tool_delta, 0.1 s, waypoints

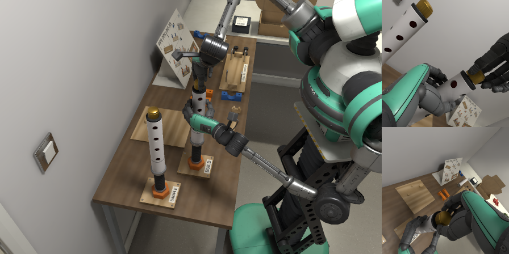R 35 660 884, -1 100 0, -19 0 98, 32, tips 14 22 124, 21 69 125, 3 69 126, -12 64 122, -28 65 109. L 35 745 880, -10 -2 100, 100 0 10, 42, tips 15 -14 124, 21 -71 126, 4 -72 125, -13 -72 122, -28 -69 109. Base. Camera 1114, 1 70 71, 100 -1 0

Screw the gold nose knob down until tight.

R500500499500500442513t500494500i500507500m500508500r500513500l500513500 L500501500500499499486t502467492i499517495m500509497r500505499l500502500 B500500500
